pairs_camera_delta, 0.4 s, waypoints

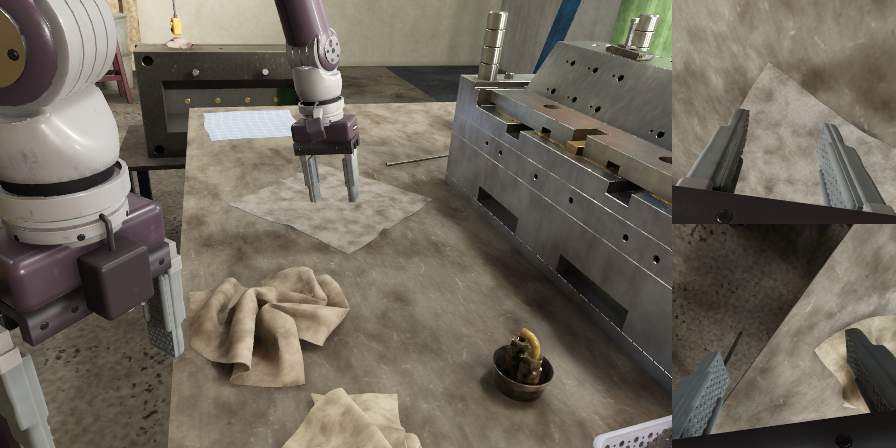R -158 105 348, -4 88 47, 52 -38 76, 94. L -4 -52 835, 13 89 43, -95 -1 31, 55. Camera 1198, 4 -88 -47

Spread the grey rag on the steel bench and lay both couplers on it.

R: position x=+0 y=+0 z=+0 rotation rx=+0.0 ry=+0.1 rz=-0.1 | L: position x=+93 y=+0 z=-96 rotation rx=-13.9 ry=-12.5 rz=-17.9 grip=-7
